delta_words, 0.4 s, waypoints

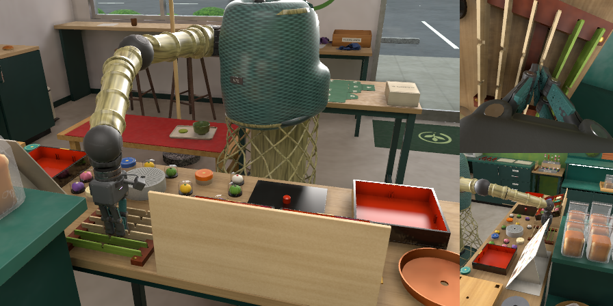R -295 587 834, 0 100 0, -27 0 -96, 3. Base. Camera 1460, -1 42 91, 100 1 0

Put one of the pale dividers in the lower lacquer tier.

R left 5 up 39 away 16 ccw 1 close 3
